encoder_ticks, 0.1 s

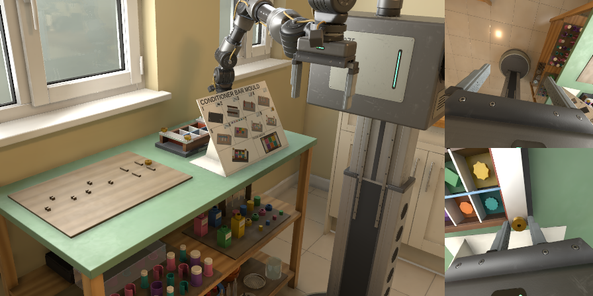R joints 62 124 -137 94 -19 11 -36, -94 -698 85, 0 0 -100, -99 -10 0, 36. L joints 150 -3 -135 104 -29 48 -160, 456 34 452, 0 0 -100, 0 -100 0, 110. Torso joints 872. Base. Camera 1254 439 693, -71 -60 -38, -65 76 2
2753,3463,486,3123,1835,2173,1644,36,3755,2014,517,3229,1715,2600,222,110,872,0,0,2048

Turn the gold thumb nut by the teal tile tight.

2704,3433,463,3126,1910,2178,1358,36,3755,2014,518,3231,1715,2598,223,110,873,0,0,2048
